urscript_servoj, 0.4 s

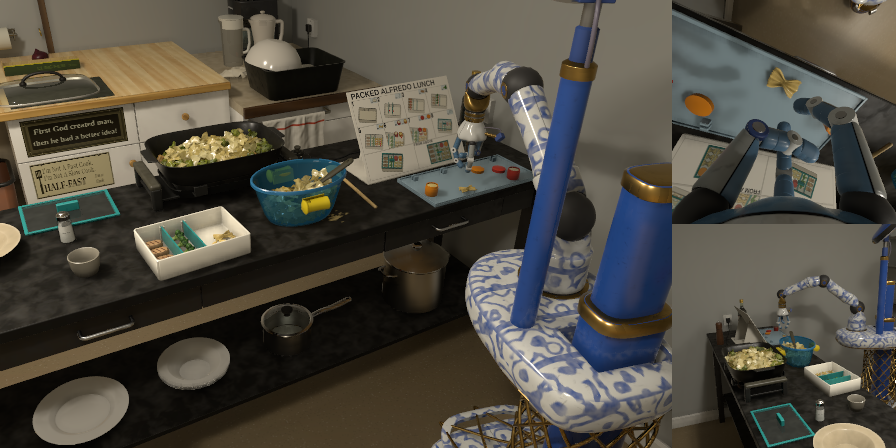R joints -1 46 -13 68 10 68 -109, 629 -59 921, -2 0 -100, -12 99 0, 31, tips 0 28 102, 18 11 147, -18 10 147. Torso joints 496. Base. Camera -919 821 1690, 83 -25 -50, -27 -96 2
servoj([-0.0239, 0.7969, -0.2284, 1.1916, 0.1765, 1.1870, -1.9005])
rq_move(200)
set_thumb([0.000, 0.028, 0.102])
set_index([0.018, 0.011, 0.147])
set_middle([-0.018, 0.010, 0.147])
set_torso([0.496])
set_base([0.000, 0.000, 0.0000])

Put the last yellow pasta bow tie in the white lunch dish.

servoj([-0.0126, 0.8159, -0.2255, 1.1895, 0.1777, 1.1650, -1.9077])
rq_move(201)
set_index([0.018, 0.010, 0.147])
set_middle([-0.018, 0.010, 0.146])
set_base([0.000, 0.000, -0.0001])
